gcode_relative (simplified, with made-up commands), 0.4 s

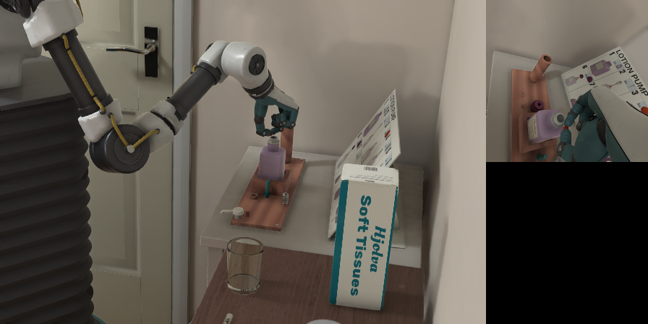R 502 -312 144, 0 0 -100, 100 7 0, 0, tips 17 35 106, 19 54 108, 6 44 69, -10 41 61, -22 40 55. Base. Camera -581 -1589 823, 56 72 -41, 80 -60 4

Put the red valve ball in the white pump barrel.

G91 G1 X11.9 Y6.6 Z-6.5 A-0.3 B0.2 C2.8 S0.0
